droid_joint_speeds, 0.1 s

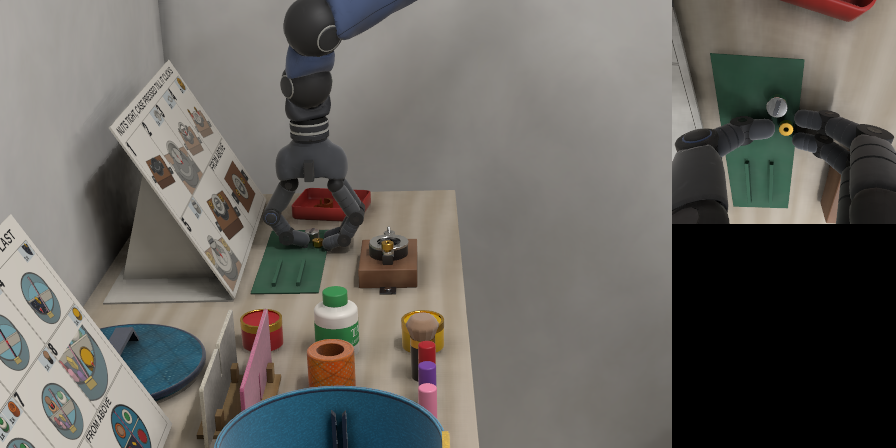R joints 113 40 -134 88 -62 19 -51, 850 -407 807, -1 0 -100, -99 -11 0, 21, tips 0 -22 158, 15 21 160, -15 22 160. Torso joints 585. Base. Camera 496 1182 1459, 19 -92 -36, -98 -18 -5

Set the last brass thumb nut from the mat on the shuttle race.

[0.00, 0.00, 0.00, -0.01, 0.00, 0.00, -0.01, 0.86, 0.000, 0.000, 0.000, 0.000, 0.000, 0.000, 0.000, 0.000, 0.000, 0.000, 0.000, 0.000, 0.00]
